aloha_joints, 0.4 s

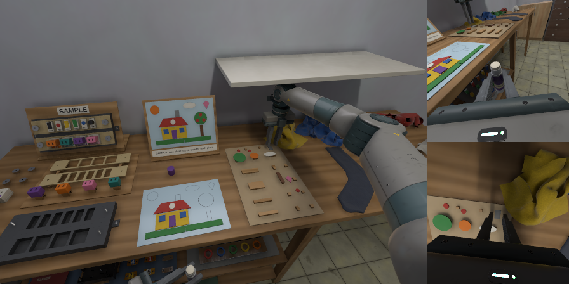R joints 79 40 -80 55 -99 87 18, 753 -435 839, 0 0 -100, -6 -100 0, 27. L joints 54 43 -126 141 -41 -51 -97, 321 1 775, 42 -80 -42, -88 -47 0, 27. Torso joints 669. Base. Head -12 39. Camera 139 -18 1405, 76 -16 -63, -21 -98 0
[0.944, 0.749, -2.206, 2.455, -0.719, -0.894, -1.698, 0.21, 1.377, 0.692, -1.400, 0.957, -1.724, 1.519, 0.313, 0.21, 0.669, 0.000, 0.000, 0.000, -0.208, 0.680]

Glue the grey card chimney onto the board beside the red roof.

[0.944, 0.749, -2.206, 2.456, -0.720, -0.894, -1.698, 0.00, 1.350, 0.679, -1.403, 0.937, -1.730, 1.488, 0.306, 0.21, 0.669, 0.000, 0.000, 0.000, -0.208, 0.680]
